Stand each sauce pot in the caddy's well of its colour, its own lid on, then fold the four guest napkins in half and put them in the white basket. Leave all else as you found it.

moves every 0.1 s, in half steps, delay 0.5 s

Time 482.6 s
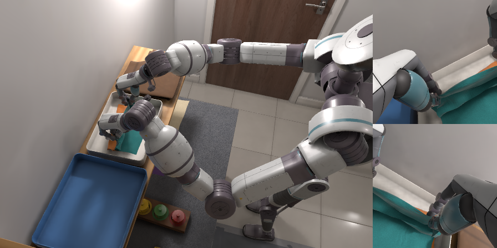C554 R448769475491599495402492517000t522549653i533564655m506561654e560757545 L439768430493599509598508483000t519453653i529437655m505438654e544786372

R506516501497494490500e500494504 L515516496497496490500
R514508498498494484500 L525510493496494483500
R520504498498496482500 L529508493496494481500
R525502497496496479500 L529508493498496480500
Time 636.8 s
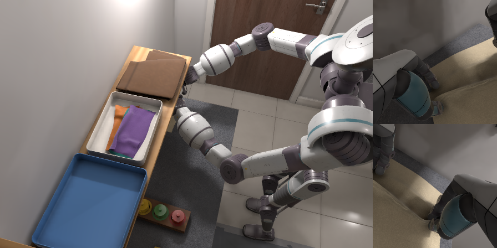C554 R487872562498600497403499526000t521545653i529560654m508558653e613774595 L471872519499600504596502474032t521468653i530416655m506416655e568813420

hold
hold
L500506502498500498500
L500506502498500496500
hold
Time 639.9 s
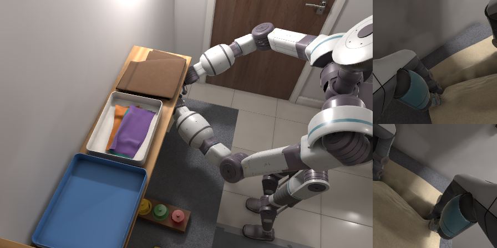C554 R487872562498600497403499526000t521545653i529560654m508558653e613774595 L472872519501600504596500474000t520453654i532438655m506436654e568813421

R500502502 L498504498
R500500502 L500500498500500502500
R500494502500500504500 L500494498502500504500
R500488500499500506500 L502486498503500508500t506465485e502506482
R502484500501500508500 L506480499503500510500
R500480498503500510500 L508480497505500511500
R500482500503502510500 L506482497505500511500
R500484500501502512500 L506482499505502511500
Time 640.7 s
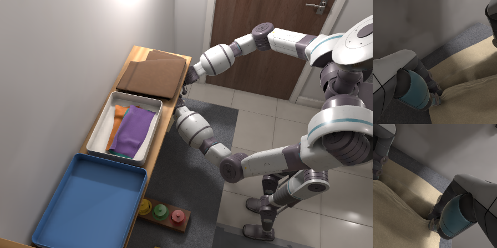C554 R487871562498600497403499526000t521545653i529560654m508558653e613774595 L471872519501600504596500474000t519453654i530438655m506436654e568813420

R502486500501502512500 L506484499505502513500
R502484498503502512500 L508488497505502513500
R502482498503502512500 L508482499505502513500
R504480498502500514500 L508478499505500511500
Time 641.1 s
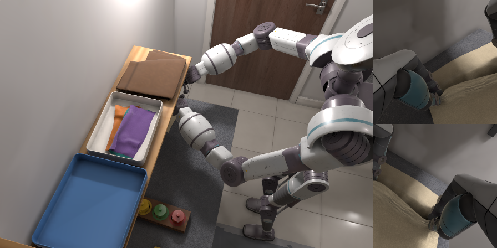C554 R486868562492600498404493526000t521545653i529560654m508558653e616774596 L472868519494600506596507474000t519453654i530438655m506436654e569815416

R504480500503500512500 L508480499505500511500
R506482499503500510500e519500508 L506480499503500510500
R504480498503498510500i499480491e517498508 L506482499503500510500
R506484499501498508500e517500506 L506484499503498508500
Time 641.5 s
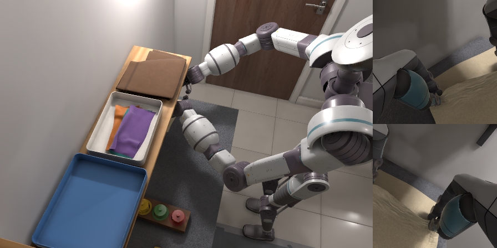C554 R486864562483599499405484527000t521545653i529560654m508558653e621776598 L473864519485598510595517473000t519453654i530438655m506436654e572818412

R506492501501500506500e512500503 L506490499
R504494500t504530488e508500503 L502494500502500502500
hold
L500502500500500502500
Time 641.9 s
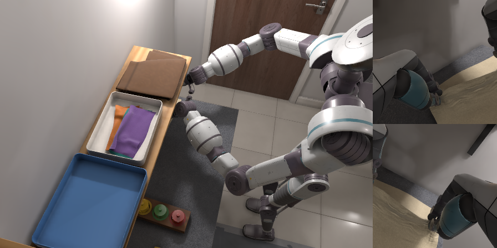C554 R486859562474597502407475527000t521545653i529560654m508558653e625777599 L474859519477597513593526473000t519453654i530438655m506436654e575820409

hold
hold
hold
hold
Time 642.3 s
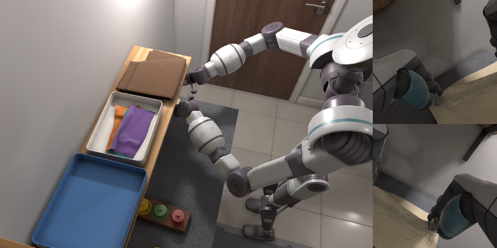C554 R487856562470595503408470526000t521544653i530559654m508558653e628776600 L475856519473595514592530474000t519453654i530438655m506436654e576821407

hold
R500496500500498502500 L500496500
R500492498502498504500 L502492498502500504500
R504482498501500508500 L504482498503500508500
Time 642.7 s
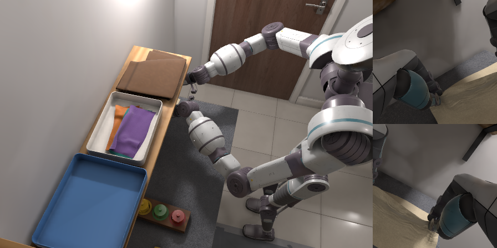C554 R487856562470595502408470526000t521544653i530559654m508558653e628777600 L475856519472595514592531474000t519453654i530438655m506436654e576821407

R506476497503500512500 L508476497503498510500
R510468497503498512500 L512468497503498512500
R514466498503498512500 L517466496503498512500e510508483
R519466496503498510500 L519468494503498510500
R521472494503498508500 L523470492503498508500
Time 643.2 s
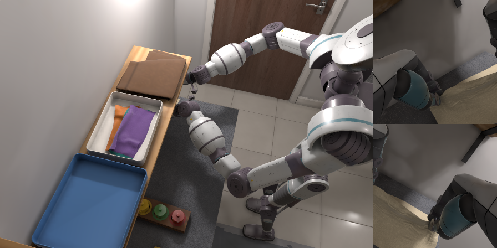C554 R487855562468595503409468525000t521544653i530559654m508558653e628777600 L475855518470594515591533475000t519453654i530438655m506436654e577821407

R523474492501498508500 L529474491503498506500
R529478491499498506500 L531476489501498506500
R531480489e525484515 L533480490
R533484490 L534484488
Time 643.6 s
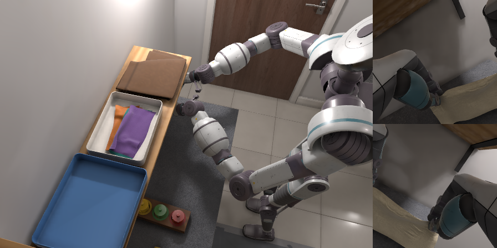C554 R489848561459591504412460524000t521544653i530559654m508557653e634777602 L477847518462591517588541477000t519453654i530438655m506436654e579823405

R532488485500498500500 L534490484
R532490481 L534492482500498498500
R532490483500498498500 L534490482
R532492481 L534492482e514506479
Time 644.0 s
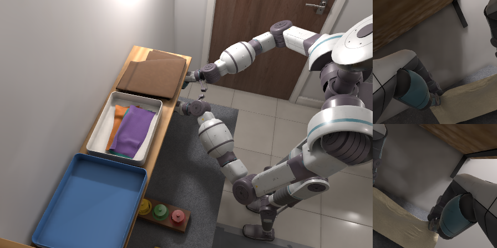C554 R494842560455589504413455522000t521544653i530559654m508557653e640776604 L482842516458589518587545478000t519453654i530438655m506436654e583826401

R532494479 L532492479500500498500e513506477
R533494477498500498500 L533494477498498498500e514506479
R531494477498500496500 L531496477498498498500
R529490477 L531492477
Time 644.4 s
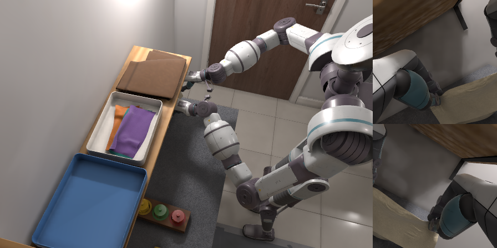C554 R501839556455589504413455521000t521544653i530559654m508557653e644773607 L491839512458589518587545479000t519453654i530438655m506436654e587828398

R529494475500498496500 L531494475498500496500
R529492475 L529492473498500496500
R527488473498500496500e502490504 L525488473498500496500
R525492471 L525492473499498494500
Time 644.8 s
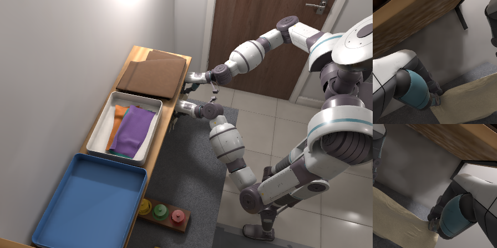C554 R509837552456590503413456521000t521544653i530559654m508557653e648772608 L498837508459590517587544479000t519453654i530438655m506436654e591830393

R523490470498500496500 L525490471
R523492470499500494500 L523492470498500496500e507500473
R522490468499500494500 L522492468499500494500e503498472
R520492466499500494500 L522490468499500494500e503498474
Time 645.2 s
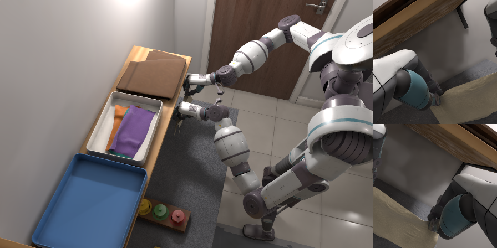C554 R515835546458591503411458520000t520544653i530559654m508557653e650771609 L505835502461590517588542479000t519453654i530438655m506436654e595831388

R520492466499500494500 L520492466499500494500
R518490468499500494500 L518490466499500494500
R518488466499500492500 L516490465497500492500
R516490465499500492500 L516492465497500492500
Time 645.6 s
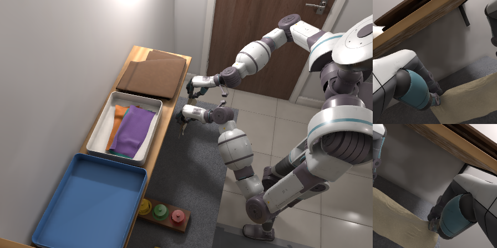C554 R520833540461592502410461521000t520544653i530559654m508557653e650770609 L510833496464592516590539479000t519453654i530438655m506436654e597832383

R514492463497500492500 L514492465499500492500
R514492463497500492500 L514492465499500492500
R512492467499500494500e481502494 L512492467497500494500
R509492473499500494500e481502494 L509494473499500494500
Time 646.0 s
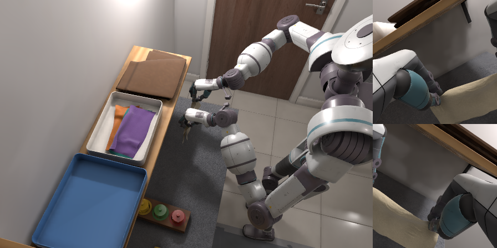C554 R525831533465594501409466521000t521544653i530559654m508558653e649771609 L515831489468594515591535479000t519453654i530438655m506436654e598831377

R506494481e486504497 L504496480498500496500
R505500487 L503500486498500496500
R503500494500500498500
R500498500
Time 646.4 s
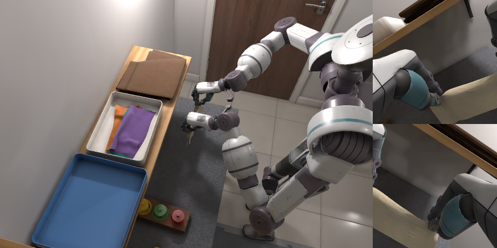C554 R528830525471596500407471522000t521544653i530559654m508558653e645773607 L518830481473595514593529478000t519453654i530438655m506436654e600831371

hold
hold
hold
hold
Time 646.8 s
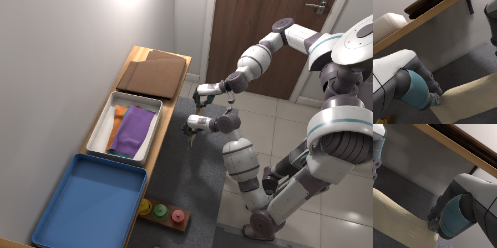C554 R529829521473596499406474522000t521544653i530559654m508558653e642774606 L519829477476596513594526478000t519453654i530438655m506436654e600830368

hold
hold
hold
hold
